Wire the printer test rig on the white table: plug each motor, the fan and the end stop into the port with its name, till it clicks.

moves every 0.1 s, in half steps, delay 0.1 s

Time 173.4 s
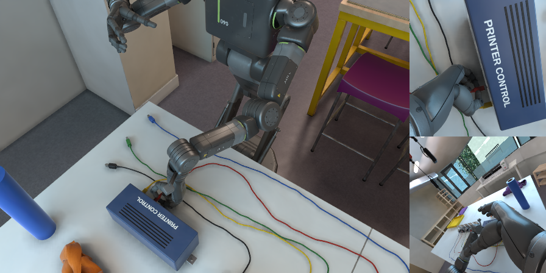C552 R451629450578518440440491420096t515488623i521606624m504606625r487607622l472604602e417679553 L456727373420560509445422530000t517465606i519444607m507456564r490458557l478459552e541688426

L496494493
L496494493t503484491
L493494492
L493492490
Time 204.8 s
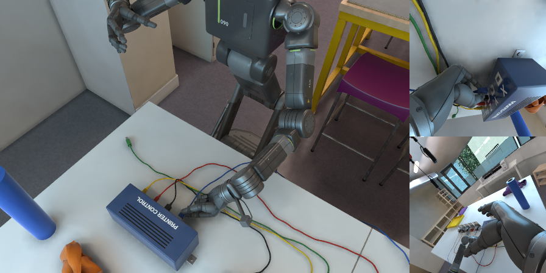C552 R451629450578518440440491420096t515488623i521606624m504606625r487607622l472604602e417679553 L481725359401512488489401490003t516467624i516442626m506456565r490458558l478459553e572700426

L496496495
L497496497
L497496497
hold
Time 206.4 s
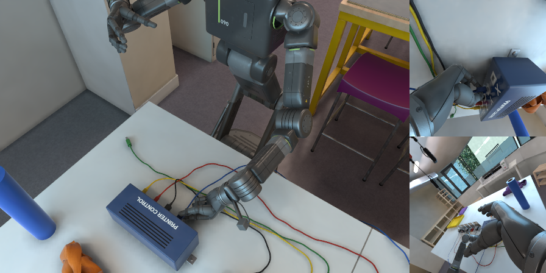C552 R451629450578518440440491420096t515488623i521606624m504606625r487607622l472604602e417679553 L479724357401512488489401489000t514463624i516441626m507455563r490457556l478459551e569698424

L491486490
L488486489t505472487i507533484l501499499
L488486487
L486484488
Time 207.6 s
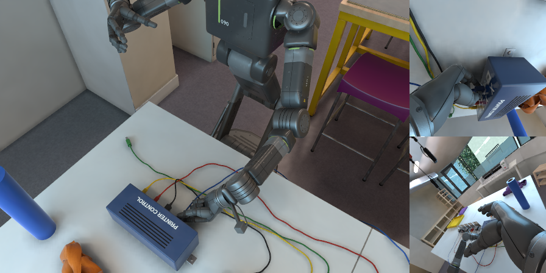C552 R452629450578518440440491420096t515488623i521606624m504606625r487607622l472604602e417679553 L478724355402513489488401489000t511459622i515437627m507455563r490457556l478458551e566696423

L494492500
L499500504t507476489i507535484
L502504506t506483493i505528488m500500502r500501502l500501501
L502506508t504498499i502511495m500501504r500501503l501503504
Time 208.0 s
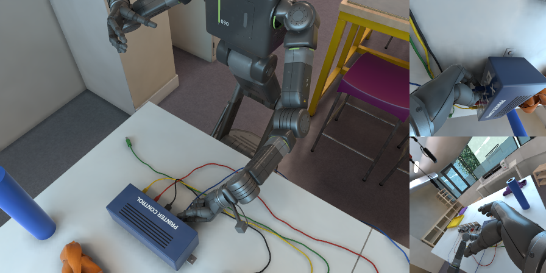C552 R451629450578518440440491420096t515488623i521606624m504606625r487607622l472604602e417679553 L478724355401512488489401489000t512460623i515439627m507455563r490457556l478458551e567697423

L502504508t503509501i500499498m500503508r500503508l500502506
Lt503509501i500496499m500501509r500502505l501502507
Lt502508501i499495500r500501503l500501505
Lt501504501r500500502
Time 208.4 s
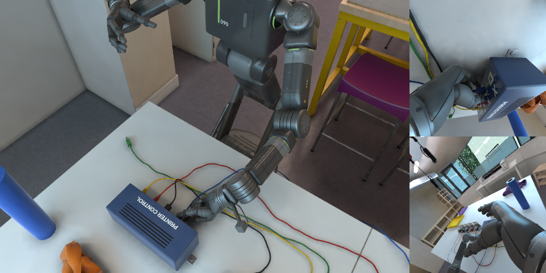C552 R451629450578518440440491420096t515488623i521606624m504606625r487607622l472604602e417679553 L478725356401512488489401490009t515470624i515436625m507457572r490460563l479461558e567698424

Lt500501500m500500502
Lt500499500i500501500r500500502
Li500501500r500500502
L507494502
L516488504
L525476507498500501500
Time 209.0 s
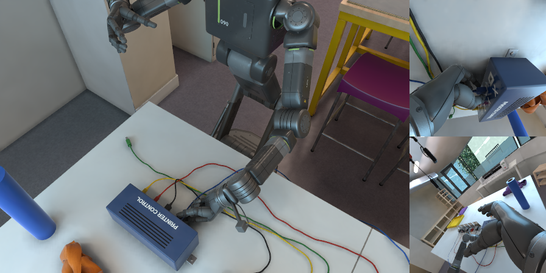C552 R451629450578518440440491420096t515488623i521606624m504606625r487607622l472604602e417679553 L479724356401512488489401490010t515471624i515436625m507457574r490460565l478461559e569698424

L529458512496504501500
L526444517490510503500
L513436523482516503500i501504499
L499440532474522504500t500505500i500498500
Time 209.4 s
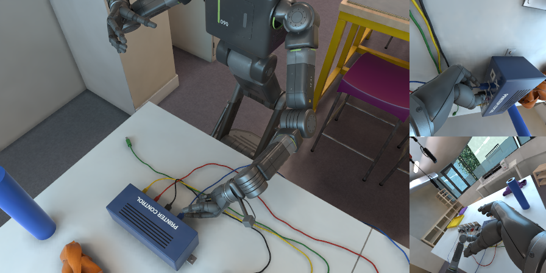C552 R451629450578518440440491420096t515488623i521606624m504606625r487607622l472604602e417679553 L483717358401511491490401494010t515471624i515435625m507457574r490460566l478461559e575699424

L486444536470528503500
L477452540468530503500t500504500e511494497
L469458543466530504500i500498500
L466464546466530504500
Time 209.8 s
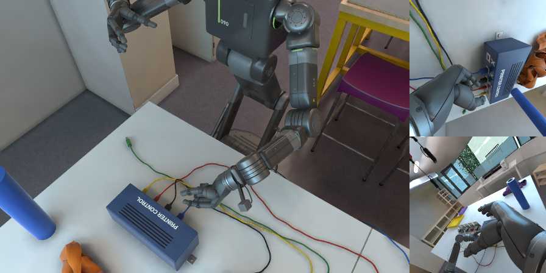C552 R451629450578518440440491420096t515488623i521606624m504606625r487607622l472604602e417679553 L480707365401509507492402516016t515475624i515432626m507457574r490460566l478461559e577698424

L464470548468530505500
L461474549468530503500
L459480550468528503500
L456482549466528504500
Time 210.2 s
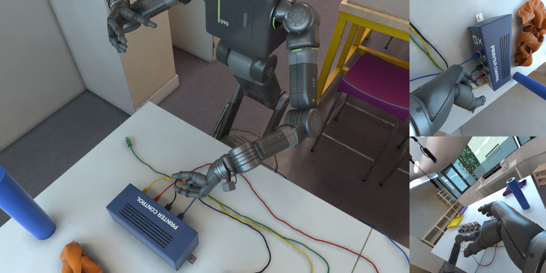C552 R451629450578518440440491420096t515488623i521606624m504606625r487607622l472604602e417679553 L473702375404510525500407538016t515475624i515431625m507457574r490460566l478461559e575698424

L456488549468530505500
L456488549468530505500
L455492551468530503500
L457496551468528503500
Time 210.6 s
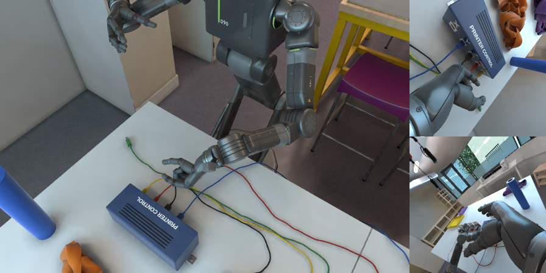C552 R451629450578518440440491420096t515488623i521606624m504606625r487607622l472604602e417679553 L465700385410514540512418556016t515475624i515431625m507457574r490460566l478461559e571699425

L454500549468528503500
L454502549468528503500
L454504549466530504500
L456508549466530504500
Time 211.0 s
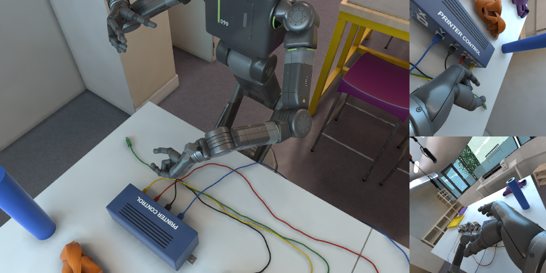C552 R451629450578518440440491420096t515488623i521606624m504606625r487607622l472604602e417679553 L456701395418523553526432569016t515475624i515431625m507457574r490460566l478461559e566699425

L457512551468530503500
L456512549468528503500
L456514549468528503500
L456516549468528503500
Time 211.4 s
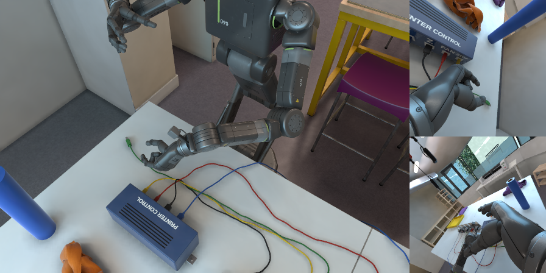C552 R451629450578518440440491420096t515488623i521606624m504606625r487607622l472604602e417679553 L447704405429534562542449575016t515475624i515431625m507457574r490460566l478461559e560699427

L458520548468528503500
L460522548468528505500
L461526545466530504500
L461530545468530503500
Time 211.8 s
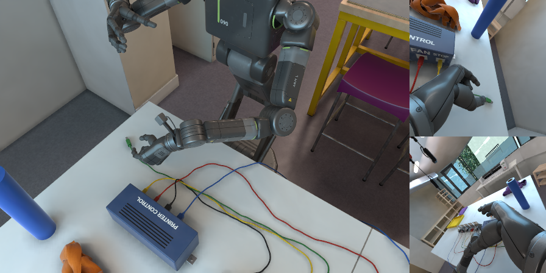C552 R451629451578518440440491420096t515488623i521606624m504606625r487607622l472604602e417679553 L439709414440546566557467575016t515475624i515431625m507457574r490460566l478461559e554698428

L463534543468528503500
L467538541468528503500
L468542539466528506500
L475544535468528505500
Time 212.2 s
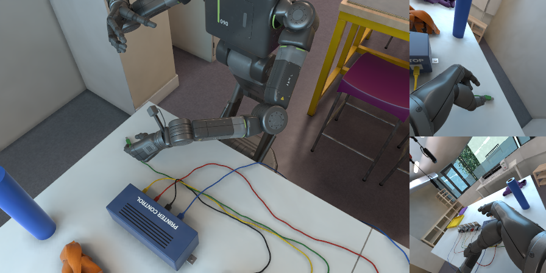C552 R451629451578518440440491420096t515488623i521606624m504606625r487607622l472604602e417679553 L432716422452559565572484568016t515475624i515431625m507457574r490460566l478461559e547698431

L481544529470528503500
L487536519473522502500
L493524512482514501500
L498512507490508503500
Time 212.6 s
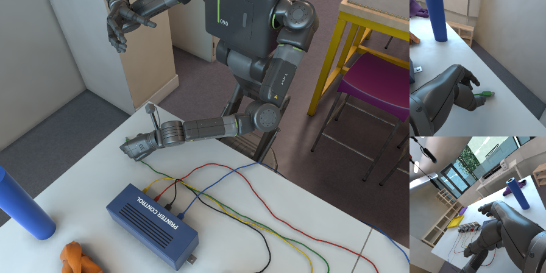C552 R451629451578518440440491420096t515488623i521606624m504606625r487607622l472604602e417679553 L428725427461571559583498556016t515475624i515431625m507457574r490460566l478461559e543698433

L501504504
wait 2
L504498499
hold
L502502501
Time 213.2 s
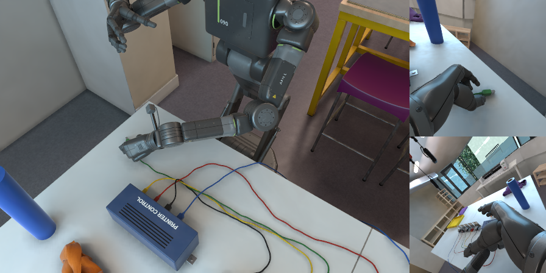C552 R451629451578518440440491420096t515488623i521606624m504606625r487607622l472604602e417679553 L428726427462572559584500554016t515475624i515431625m507457574r490460566l478461559e543698433

L498508507500498500500
L493516512
L491522517
L491522517t500495500i500505500
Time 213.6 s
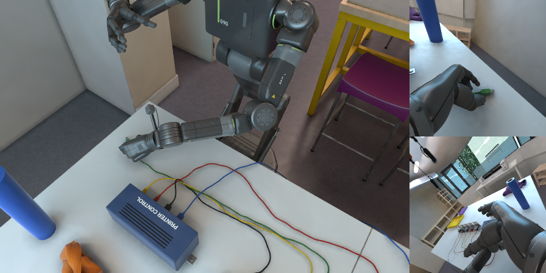C552 R451629451578518440440491420096t515488623i521606624m504606625r487607622l472604602e417679553 L427729429462572558584500555016t515475624i515431625m507457574r490460566l478461559e542699435

L494516516
L497508509500498500500t500495500i500505500
Lt500496500i500505500
Lt499496500i500505500
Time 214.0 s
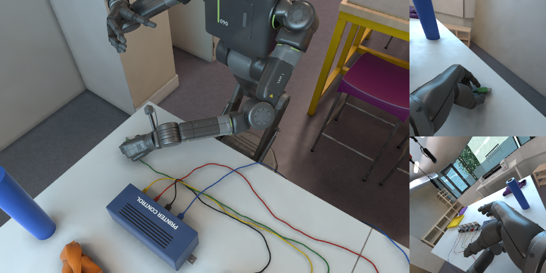C552 R451629451578518440440491420096t515488623i521606624m504606625r487607622l472604602e417679553 L425732431461572558583500556008t516470624i515437626m507457574r490460566l478461559e541699436

Lt499496500i500506500
Lt499496500i500506500
Lt499495500i501506500
Lt500496499i501504499
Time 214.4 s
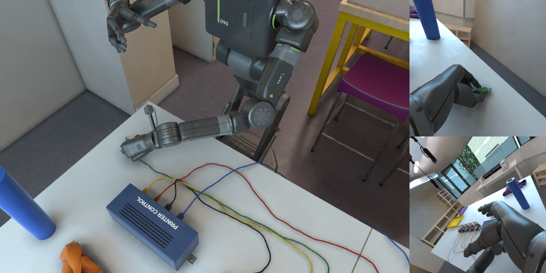C552 R451629451578518440440491420096t515488623i521606624m504606625r487607622l472604602e417679553 L425732431461572558583500556004t516468625i516441626m507457574r490460566l478461559e541699436

Lt500491497i502509496m500500498r500500498l500499499
Lt500486495i502514494m500500497r500500497l501500497
Lt500485495i502514494m500500497l501499497
Lt500485495i502514495m500500497r500500497
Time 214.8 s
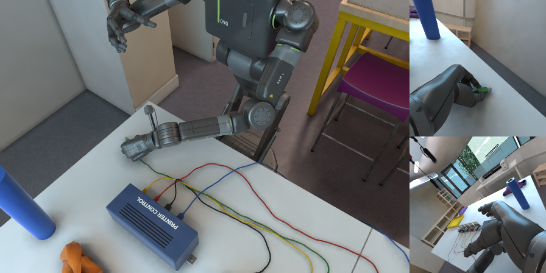C552 R451629451578518440440491420096t515488623i521606624m504606625r487607622l472604602e417679553 L425732431462572558583500556002t516467624i516443625m507457572r490460563l479461557e541699436

Lm500500497r500500497l501499498e502496493
L504488499m500500497l500500498
L507476496m500500497r500500497l500500498
L517458488504498501500t500490497i502510497m500500497l500500498
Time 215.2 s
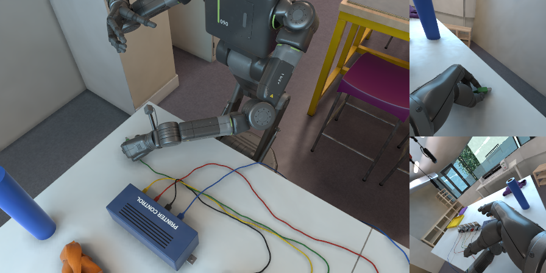C552 R451629451578518440440491420096t515488623i521606624m504606625r487607622l472604602e417679553 L426730431462572558583500556002t516466624i516442625m507456568r490460560l479460554e541699435

L529450479508494500500t500494498i501507498m500500497r500499497l500499498
L539452469516486499500m500500497
L546460465522480497500m500499498r499499499l500499499
L551468462529476498500r499499500
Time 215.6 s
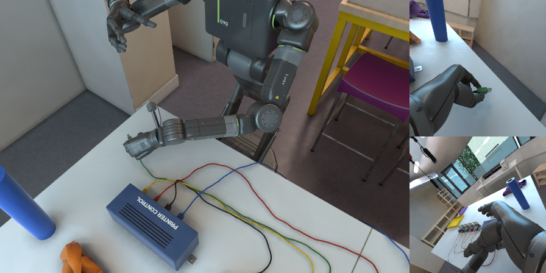C552 R451629451578518440440491420096t515488623i521606624m504606625r487607622l472604602e417679553 L432722426457567561578494562003t515467624i516442626m507456565r490459557l479459552e548699431

L552474459533474498500
L554478457535472498500
L554482457533472498500
L554484457532472497500
